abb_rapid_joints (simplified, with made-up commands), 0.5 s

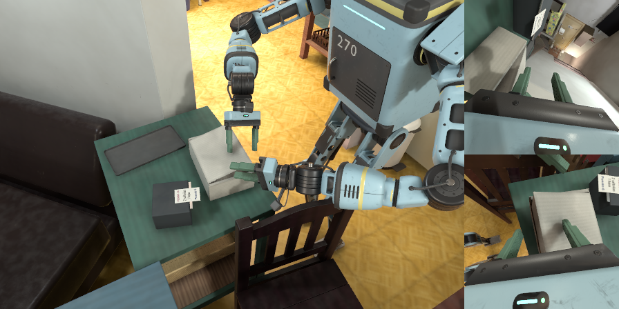R joints 74 27 -83 94 64 -48 -23, 494 9 107, 25 56 -79, 96 -7 26, 80. L joints 59 45 -76 94 -65 -7 -132, 569 121 147, 71 -68 -18, 28 3 96, 42. Torso joints 502. Base. Camera 837 669 856, -29 -63 -72, -91 42 0
T_ROB_R: MoveAbsJ [74.0,26.9,-83.2,94.2,64.3,-48.3,-23.2], v10, fine, tool0;
T_ROB_R: g_MoveTo 80.0;
T_ROB_L: MoveAbsJ [58.7,45.3,-76.2,94.4,-65.4,-7.3,-131.9], v10, fine, tool0;
T_ROB_L: g_MoveTo 42.3;
Set_torso [502.4];
Set_base [0.0,0.0,0.0];

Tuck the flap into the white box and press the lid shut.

T_ROB_R: MoveAbsJ [72.8,25.3,-83.4,88.7,72.8,-48.6,-28.6], v60, fine, tool0;
T_ROB_R: g_MoveTo 79.8;
T_ROB_L: MoveAbsJ [76.6,37.6,-99.5,87.2,-35.9,-28.7,-151.4], v200, fine, tool0;
Set_base [0.0,0.1,0.0];
